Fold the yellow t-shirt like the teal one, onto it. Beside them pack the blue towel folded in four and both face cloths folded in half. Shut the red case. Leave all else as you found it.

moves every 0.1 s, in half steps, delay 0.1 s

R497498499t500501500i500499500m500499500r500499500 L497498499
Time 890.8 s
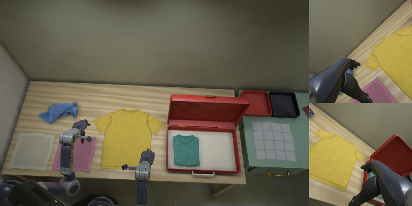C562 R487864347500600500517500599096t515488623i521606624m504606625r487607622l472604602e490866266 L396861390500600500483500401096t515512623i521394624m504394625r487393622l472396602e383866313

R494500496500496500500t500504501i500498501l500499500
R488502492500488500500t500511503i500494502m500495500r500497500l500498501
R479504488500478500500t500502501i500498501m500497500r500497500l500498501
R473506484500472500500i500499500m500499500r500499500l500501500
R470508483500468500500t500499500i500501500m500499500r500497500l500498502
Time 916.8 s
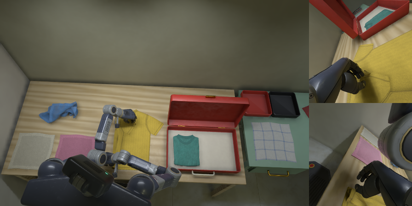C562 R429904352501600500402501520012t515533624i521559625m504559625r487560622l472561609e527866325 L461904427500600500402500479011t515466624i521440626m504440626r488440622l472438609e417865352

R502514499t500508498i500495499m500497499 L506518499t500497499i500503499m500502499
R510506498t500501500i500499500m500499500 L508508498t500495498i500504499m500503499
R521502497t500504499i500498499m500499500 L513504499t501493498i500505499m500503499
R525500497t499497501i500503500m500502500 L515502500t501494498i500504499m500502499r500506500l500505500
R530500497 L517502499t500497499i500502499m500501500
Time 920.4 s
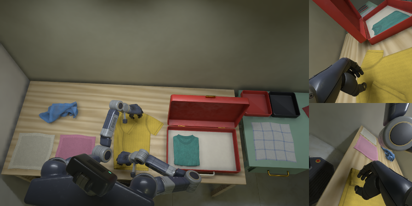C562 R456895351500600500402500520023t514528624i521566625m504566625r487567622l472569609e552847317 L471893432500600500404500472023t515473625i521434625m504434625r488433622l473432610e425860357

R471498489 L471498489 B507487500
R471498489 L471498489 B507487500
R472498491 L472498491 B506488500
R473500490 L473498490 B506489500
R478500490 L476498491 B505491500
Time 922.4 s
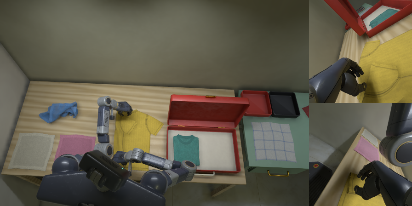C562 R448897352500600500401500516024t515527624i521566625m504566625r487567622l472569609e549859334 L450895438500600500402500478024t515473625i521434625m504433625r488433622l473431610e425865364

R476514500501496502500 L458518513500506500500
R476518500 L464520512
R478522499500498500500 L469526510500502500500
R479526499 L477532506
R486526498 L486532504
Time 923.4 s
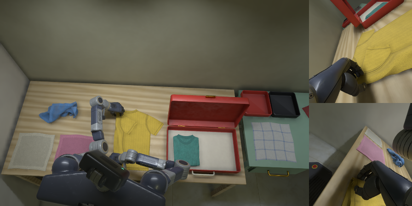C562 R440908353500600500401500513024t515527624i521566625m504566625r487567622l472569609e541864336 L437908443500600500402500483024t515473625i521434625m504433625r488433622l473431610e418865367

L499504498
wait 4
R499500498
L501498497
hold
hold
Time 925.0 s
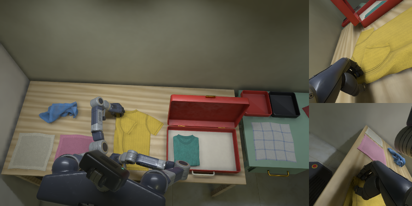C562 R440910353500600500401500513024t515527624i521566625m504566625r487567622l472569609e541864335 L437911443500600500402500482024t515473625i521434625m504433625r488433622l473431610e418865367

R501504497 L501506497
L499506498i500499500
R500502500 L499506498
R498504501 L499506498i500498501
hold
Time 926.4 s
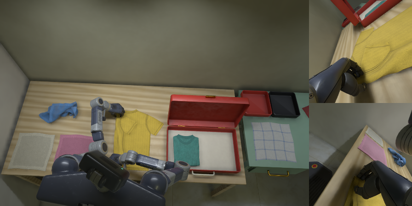C562 R440911352500600500401500513024t515527625i521566625m504566625r487567622l472569609e542864335 L437912443501600500402501482023t515473625i521435625m504434625r488433622l473431610e418865367

Rr500501500
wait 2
Rt500500499
Lm500498501
hold
Li501495501
hold
Rt500502500i500498500r500494500l500495500 Lt500496499i500501500m501500500r500506500l500505500
R500504500t500508499i500495499m500498500l500494500 Lt501492498i500504499m500502499
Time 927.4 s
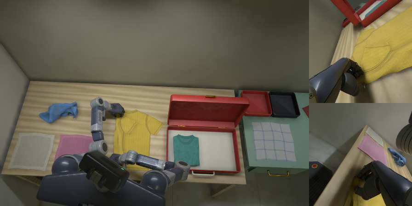C562 R440912353500600500401500513024t515527624i521566625m504566625r487567622l472569609e541864335 L437912443501600500402501482024t515473624i521434625m504433625r488433622l473432610e418865367

Rt501515496i500492498m500496499 Lt501491498r500505500
R499504498t501515496i500492498m500496499r500497500l500497500 Li500503499
R499504498t501513496i500493498m500496499r500497500 Lt501492498i499505499m500502500
Rt501506498l500498500 L496506495t501488496i499508498m500504499r500501500l500501500
R499504498t500502500i500497500m500498500r500498500l500498500 Lt501491497
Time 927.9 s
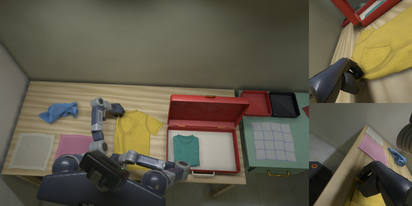C562 R440912353500600500401500513004t516541621i521558624m504562624r487560622l472562609e541864335 L438912443501600500402501482008t516461622i521438624m504437624r488439622l473436610e418865367

Rt500500501i500498500r500498500 L498506496t500495499i500504499m500502500r500502500l500502500
R501504497t500498501i500499500r500498500l500498500 L498508496t500500501i500502500l500502500
Rt500497502r500497500l501498500 Lt500502501i500501500m500500501r500502500
Rt500495502m500500501 Lt499503501i500501501r500502500l500502500
R500506500t500494502i499500500 L497508497t499504501i500500501
Rl500499500 Lt500502501
R502506499 Lm500500501r500501500l500501500
Rt500498501i500498500m500498500 L497508497t500496499i500502499m500501500
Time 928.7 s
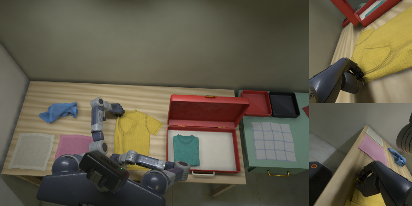C562 R440912353500600500401500513005t516540622i520559625m504561625r487556622l473558609e541864335 L438912443501600500402501482006t516462623i520441624m504439624r488443622l473441610e418865367

Rt500503500i500495499m500497499 Lt501492497i500505499m500503500r500501500l500501500
R502504499t500505499i500494499m500497499r500499500l500499500
Rt500504499m500497499r500498500 Li500504499
Rt501507498i500493498m500496499l500498500 Lt501489496i500507498m500503499r500501500l500501500
Rr500498500 Lt501488496
R499506498t501514495i500489496m500494498 Lt502480491i500512495m501505498
Rt501515494i499488496r500498500l500499500 Lt502479490i499513495m501506498r500501500l500501500
Rt503522490i499484494m501492497 Lt503478489i499515495m500507498
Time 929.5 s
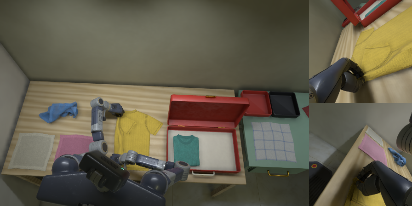C562 R440912353500600500401500513001t516541622i521557625m503558625r487554622l472555609e541864335 L438912443501600501402501482000t516457622i521442624m505442624r488444622l472443610e418865367

Rt503524488i499483493m501491496l500499500 Lt503477488i499515494r500501500
Rt503525488i499483493r501498499l500499500 Li499516494m500507497r500501500l500501500
R502504499i499482493l500499500 L497508497t503476488r500502500l500502500
Rm500490496l500499500 Lm501507497
R499506498t503525487i499481492r500498500l500499500 L497506497i500517494
R499506498l500499500
Rt503526487m501490496l500499500 Lt503475488
Lr500501500l500501500
Li501517493m500507497
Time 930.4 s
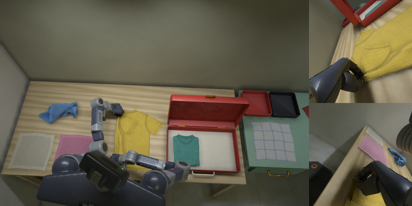C562 R440912353500600500401500513000t516542622i522557626m503557626r488551622l472553609e542864335 L438912443501600500402501483000t515457622i519442625m505443624r488447622l472445610e418865367

Ri498481492 Li501518493m500508497
Lt503474487
Rm501490495l500499500 Lr500501500l500501500
Rr500499500 Lm500508497
Li496518493
Lr500501500
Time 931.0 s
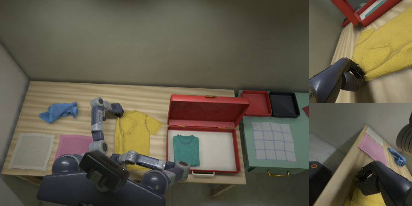C562 R440912353500600500401500513000t517542622i526556626m503557626r488550622l472552609e542864335 L438912443501600500402501482000t517456622i524443625m504445624r488449622l472447610e418865367

Lm501507497l500501500
Lt504474486i499519492
Li499519492
hold
Lm500507497
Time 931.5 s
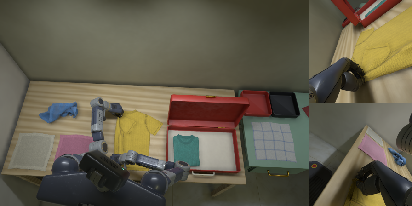C562 R440912353500600500401500513000t517542622i526556626m503557626r488550622l472552609e542864335 L438912443501600500402501482000t516456623i523444626m504446624r488449622l472448610e418865367

hold
hold
L497508499r500501500e484506499
Le469512499
Le462512498
Le462510498
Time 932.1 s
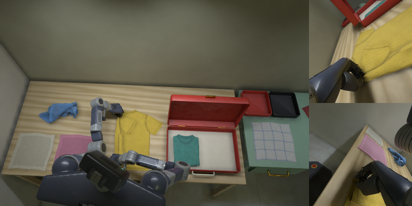C562 R440912353500600500401500513000t517542622i526556626m503557626r488550622l472552609e542864335 L438912443501600500402501483000t515456622i522443626m504446624r488450622l472448610e415867367

Le462510500
Le462508500
Le461506502
L497508499e461502502
Le461500502
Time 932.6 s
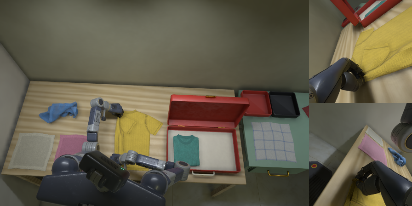C562 R440912353500600500401500513000t517542622i526556626m503557626r488550622l472552609e542864335 L438912443500600500401501483000t515456622i522443626m504446624r488450622l472448610e405869367

Le462500504
Le462498504
Le463496506
Le463494506
Le463492506
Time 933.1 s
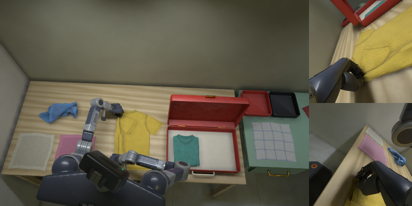C562 R440912353500600500401500513000t517542622i526556626m503557626r488550622l472552609e542864335 L438912443501600500402501483000t515456622i522443626m504446624r488450622l472448610e395868368

R497502499 L495504498e469492505
R493494499 L491496500e482494504
R486482498 L488484499
R481468498 L486470498
R479460497 L484462499
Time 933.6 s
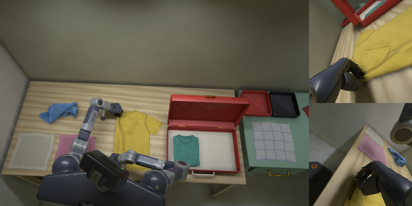C562 R438910353500600500401500513000t517542623i526556626m503557626r488550622l472552609e540865336 L436910443500600500402500483000t515456622i522443626m504446624r488450622l472448610e388867369

R481458498 L484458499
R484460499 L488458499
R487458500 L490458498
R488456499 L490456498
R488458499 L491456500
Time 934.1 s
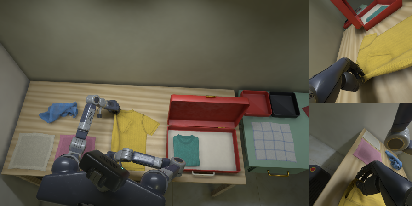C562 R434899353500600500401500513000t517542623i526556626m503557626r488550622l472552609e534865341 L433900443500600500402500482000t515456622i522443626m504446624r488450622l472448610e386865370

R489458496 L491456500
R492456497 L493454499
R495456498 L497456497
R499456498 L501456497
R504460498 L505458497
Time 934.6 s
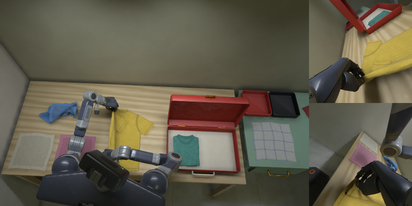C562 R431887353500600500401500513000t517542623i526556626m503557626r488550622l472552609e530863348 L430888443500600500402500482000t515456622i522443626m504446624r488450622l472448610e385863373

R505464497 L510462498
R507468497 L513468499
R507476497 L512476497
R506484499 L507482497
hold
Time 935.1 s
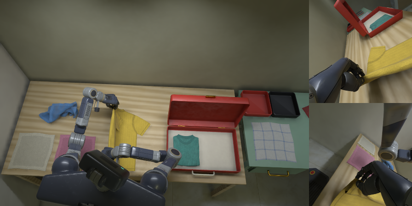C562 R432878353500600500401500513000t517542623i526556626m503557626r488550622l472552609e528860352 L433879443500600500402500483000t515456622i522443626m504446624r488450622l472448610e385859376

hold
hold
hold
hold
R501500497
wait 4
R510496498 L511492499
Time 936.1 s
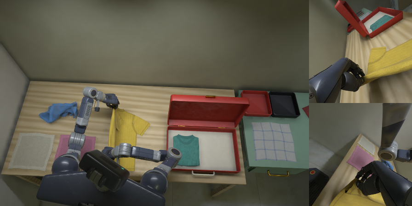C562 R433877353500600500401500513000t517542623i526556626m503557626r488550622l472552609e529859352 L433878443500600500402500482000t515456622i522443626m504446624r488450622l472448610e385859377

R520494495 L523486498
R531492495 L537482498
R537492494 L544482499
R540496495 L546486499
R542498496e541496470 L547492496
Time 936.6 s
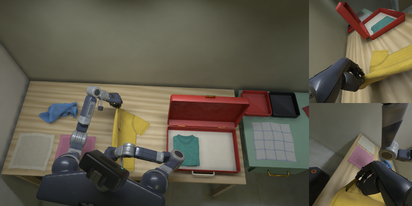C562 R439876352500600500401500513000t517542622i526556626m503557626r488550622l472552609e534860349 L440875443500600500402500483000t515456622i522443626m504446624r488450622l472448610e389857379

R544502495 L547498496
R545504497 L547502498
R545508497 L549506497
R547510496 L547510496
R544512495500500500500 L544512495
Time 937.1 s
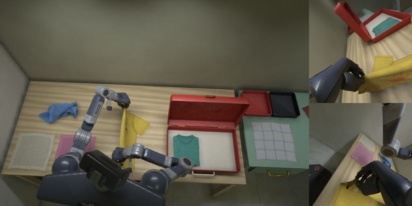C562 R450877352500600500401500513000t517542622i526556626m503557626r488550622l472552609e545860338 L452874443500600500402500482000t515456622i522443626m504446624r488450622l472448610e395856381

R540514497501500502500 L542514496501498502500
R536520497499500503500 L540518497502498504500e516492506
R536526497500500504500 L537524498503498505500
R534530497500500504500 L534530497500500504500
R534532497500500504500 L533534496500500504500
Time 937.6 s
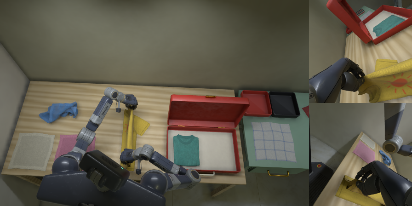C562 R462882352497600500401497513000t517542622i526556626m503557626r488550622l472552609e554860319 L465880443497600500402497481000t515456622i522443626m504446624r488450622l472448610e400854381

R534534497500500504500 L534534497503498505500
R534536497502500504500 L534536497503498505500
R531534496502500504500 L534534497500498504500
R531534496500500504500 L533532496500498504500
R534532497500500504500 L533532496502500504500
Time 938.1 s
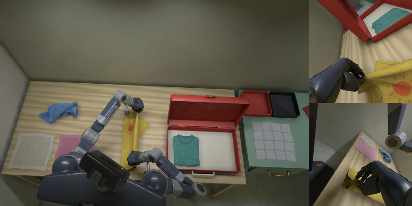C562 R471891351492600501401492514000t517542622i526556626m503557626r488550622l472552609e559856302 L474890443492600500402492480000t515456622i522443626m504446624r488450622l472448610e406854381

R537532498500500504500 L534534497502500504500
R536530497500500504500 L532532498502498504500
R534530497 L532532498502498504500
R534530497501500502500 L534530497502498504500
R532528498500500504500 L534528497500498504500
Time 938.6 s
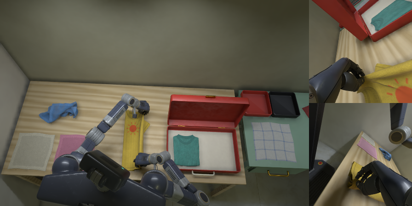C562 R481900351488599500402488514000t517542622i526556626m503557626r488550622l472552609e561852290 L484899442488599501403488479000t515456622i522443626m504446624r488450622l472448610e414852381

R528524498501500506500 L533524496500500504500
R525518497501500506500 L531520496502500504500
R518514496 L525514497502500504500
R512510497499500503500 L516508497502500504500
L506502499t504473486
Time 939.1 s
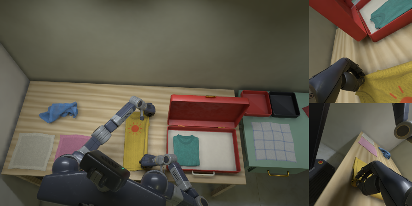C562 R489906351483599501402483514000t517542622i526556626m503557626r488550622l472552609e560851284 L493906442483599501404484479000t515456622i522443626m504446624r488450622l472448610e424845381

L499500498500500500500
R497498499
hold
hold
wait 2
L495498498
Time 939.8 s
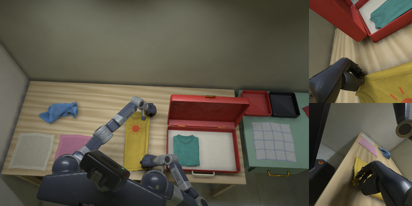C562 R489907351483598501402483514000t517542622i526556626m503557626r488550622l472552609e560851283 L494906442483598501404483479000t515456623i522443626m504446624r488450622l472448610e426844381

hold
hold
hold
R499502498 L498502496
R499506498 L498506496
R499506498 L498506496
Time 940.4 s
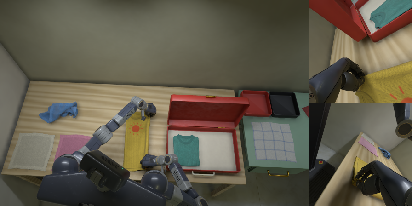C562 R490907351483598500402483514000t517542622i526556626m503557626r488550622l472552609e560851283 L493907442483598501404483479000t515456623i522443626m504446624r488450622l472448610e426844381

R502506499 L500506496t504474487
Rt501519492i495486495m501492497r500502500l500502500 Lt502481491i498514494m501505498r500498500l500499500
Rt499505498i495494497m501497498r500505500l500506500 Lt501496498i498506497m501500499r500494500l500495500
Rt499495501i497500499m501500499r500508500l499507500 Lt500507501i499500499m500497500r500493500l500494500
Rt499494502i498501500l500506500 Lt500508502m500497501r500494500l500495500
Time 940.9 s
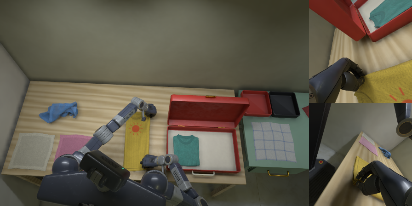C562 R490909351483598500402483514001t515541623i523557626m504557626r488553622l472555609e559851283 L494908442483598501404483479000t515457623i521442626m504445624r488447622l472445609e426845381

Rt500495502i498501500 Lt500508502m500497501l500496500
Rt500494501i498504500m500503500r500504500l501505500 Lt500507501i500496501m500496501r500496500l500495500
Rt500497500i500503500 Lt500504500
Lm500498500
L499496498r500499500
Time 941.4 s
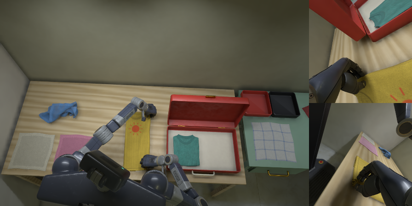C562 R490909351483598500402483514012t515533625i521560626m504560625r488561622l472563609e559851283 L494908442483598501404483479012t515467624i521440626m504440626r488440622l472438609e426845381

Rt500497500i500503500m500504501r500503500l500503500 Lt500503500i500497500m500497500r500496500l500497500
R499498498
hold
hold
Rt500498500i500503500m500502500r500503500l500502500 Lt500502500i500498500m500497500r500498500l501497500
R499498498 L497496497
